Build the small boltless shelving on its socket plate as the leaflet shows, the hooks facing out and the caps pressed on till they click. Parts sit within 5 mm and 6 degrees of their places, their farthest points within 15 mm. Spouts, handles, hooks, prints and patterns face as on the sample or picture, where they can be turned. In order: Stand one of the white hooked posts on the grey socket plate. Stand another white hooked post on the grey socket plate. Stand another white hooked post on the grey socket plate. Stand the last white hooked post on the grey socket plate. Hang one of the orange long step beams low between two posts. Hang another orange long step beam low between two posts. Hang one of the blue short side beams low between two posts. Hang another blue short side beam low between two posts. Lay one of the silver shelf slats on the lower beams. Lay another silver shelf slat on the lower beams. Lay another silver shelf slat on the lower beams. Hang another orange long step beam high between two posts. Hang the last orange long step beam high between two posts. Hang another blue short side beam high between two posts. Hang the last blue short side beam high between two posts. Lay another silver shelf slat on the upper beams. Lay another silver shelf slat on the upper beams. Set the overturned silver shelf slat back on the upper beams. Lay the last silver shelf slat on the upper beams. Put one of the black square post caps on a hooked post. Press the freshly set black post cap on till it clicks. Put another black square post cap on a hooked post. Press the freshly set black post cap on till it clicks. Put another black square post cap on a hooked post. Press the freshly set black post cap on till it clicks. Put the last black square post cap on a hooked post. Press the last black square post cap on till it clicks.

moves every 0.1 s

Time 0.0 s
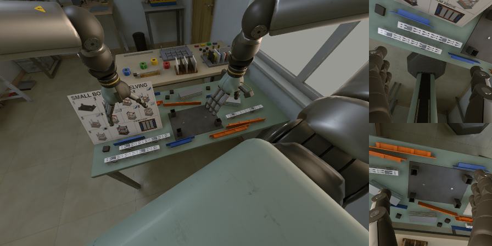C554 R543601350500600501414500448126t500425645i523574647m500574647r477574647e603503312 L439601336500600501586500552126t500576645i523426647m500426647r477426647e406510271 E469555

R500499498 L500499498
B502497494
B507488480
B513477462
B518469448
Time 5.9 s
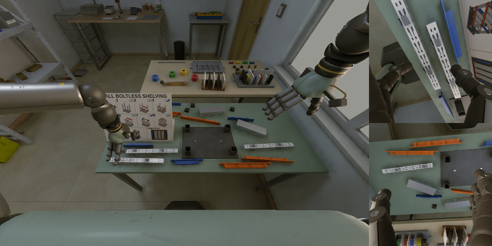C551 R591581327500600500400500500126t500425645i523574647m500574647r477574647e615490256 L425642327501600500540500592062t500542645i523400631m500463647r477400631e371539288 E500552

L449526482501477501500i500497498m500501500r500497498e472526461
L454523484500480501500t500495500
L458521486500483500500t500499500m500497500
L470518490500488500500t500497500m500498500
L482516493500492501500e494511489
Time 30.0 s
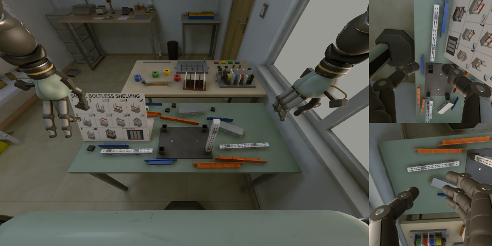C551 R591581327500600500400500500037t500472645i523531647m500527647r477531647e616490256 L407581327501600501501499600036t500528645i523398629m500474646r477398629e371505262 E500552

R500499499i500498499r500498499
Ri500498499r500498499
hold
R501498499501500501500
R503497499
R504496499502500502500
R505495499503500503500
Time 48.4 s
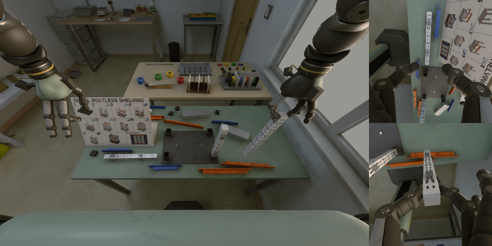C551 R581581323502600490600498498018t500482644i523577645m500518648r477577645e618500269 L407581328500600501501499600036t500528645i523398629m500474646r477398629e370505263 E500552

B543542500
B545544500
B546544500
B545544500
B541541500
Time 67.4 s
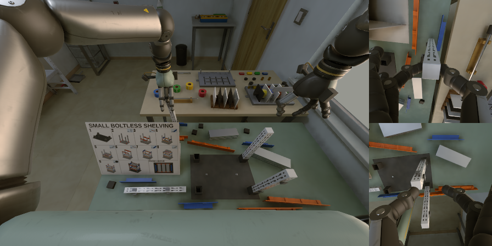C551 R590581326500600501600500497035t500473645i523599633m500526647r477603629e626505261 L479602373501600502497499600020t500520644i523422645m500483646r477421645e431516314 E500552

Ri500504496 L499485499t500467481i500497499m500546467e508490496
L500479498500501500500t500467481i500499500m500547467r500499500e510484493
Ri500504497 L501477496500502500500t500467481i500502501r500502501e510484493
L504482492500507500500
L508489487500513501500t500468482m500547466
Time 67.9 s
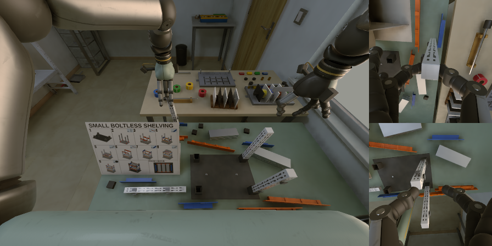C551 R590581326500600501600500497035t500473645i523602630m500526647r477603629e626505261 L480593371501600501505499600018t500518643i523421645m500483646r477421645e433509311 E500552

L515490480500520501500
L521488475500527502500i500501500r500501500
L524486471501531502500
L526485468500533502500
L524485468500533502500
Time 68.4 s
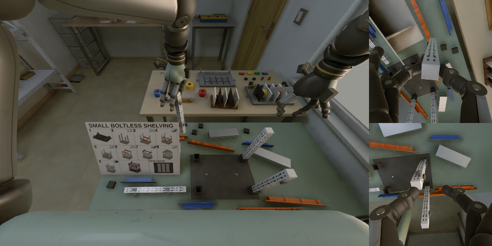C551 R590581326500600501600500497035t500473645i523603629m500526647r477603629e626505261 L493587356497600502556500583018t500518643i523422645m500483646r477423645e438500306 E500552

L521487469500532501500
L517489469500532501500
L513491469501533501500
L510492468501533501500
L507492468501532501500
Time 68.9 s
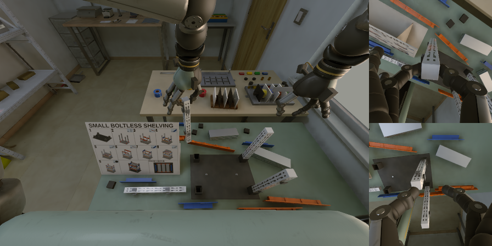C551 R590581326500600501600500497035t500473645i523603629m500526647r477603629e626505261 L501582340496600506594501534018t500518643i523422645m500483646r477422645e439492299 E500552

L505493471501529500500
L504494475500525500500
L502496483500518500500
L501498490500511500500
L500499494500505500500
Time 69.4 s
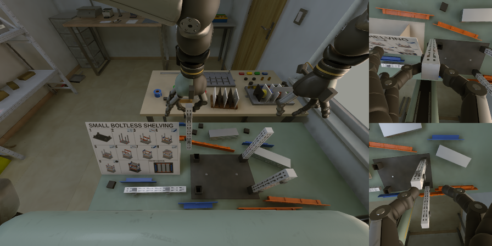C551 R590581326500600501600500497035t500473645i523603629m500526647r477603629e626505261 L503581330498600508600502499018t500518643i523422645m500483646r477422645e437487294 E500552

L500498497
hold
hold
hold
B497499500
B487497500
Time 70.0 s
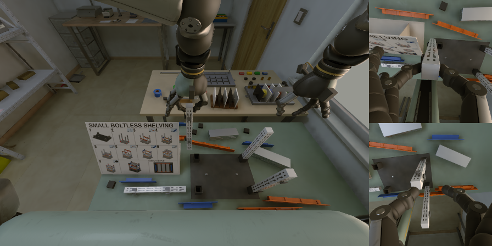C552 R590581326500600501600500497035t500473645i523603629m500526647r477603629e626505261 L503581330498600508600502499018t500518643i523422645m500483646r477422645e437487294 E500552

B473494500
B460491500
B451488500
B444487500
B442487500
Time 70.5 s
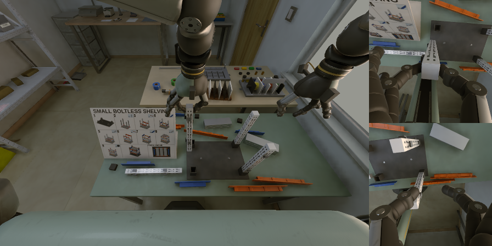C551 R590581326500600502600500497035t500473645i523603629m500526647r477603629e625506264 L503580330498600508600502499018t500518643i523422645m500483646r477422645e436487298 E500552

B442487500
B448488500
B457490500
B468492499
B480495499
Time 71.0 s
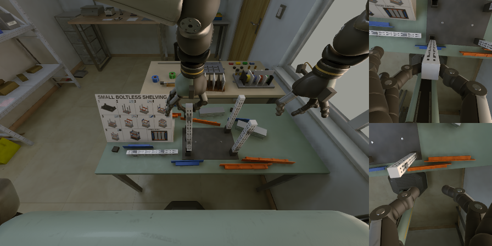C551 R590581327500600502600500497035t500473645i523603629m500526647r477603629e625505265 L503580331498600508600502499018t500518643i523422645m500483646r477422645e436487297 E500552

hold
hold
hold
hold
hold
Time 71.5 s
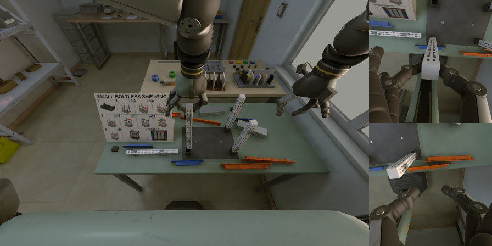C552 R590581326500600501600500497035t500473645i523603629m500526647r477603629e626505260 L503581330498600508600502499018t500518643i523422645m500483646r477422645e437487293 E500552

hold
hold
hold
L498500501
hold
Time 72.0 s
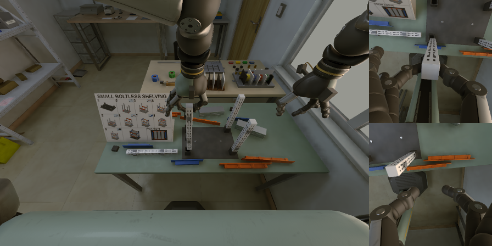C551 R590581326500600501600500497035t500473645i523603629m500526647r477603629e626505261 L503581330498600508600502499018t500518643i523422645m500483646r477422645e437487294 E500552

L499500498
L499506497
L499512497
L499513498
L499511499
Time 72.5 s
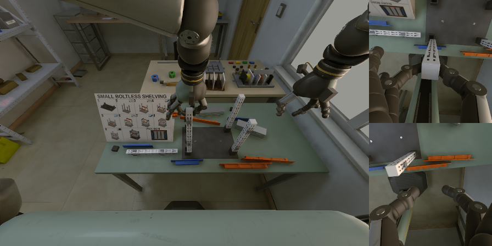C551 R590581326500600501600500497035t500473645i523603629m500526647r477603629e626505261 L503586330498600508600502499018t500518643i523422645m500483646r477422645e437489296 E500552

L499506499
hold
hold
hold
hold
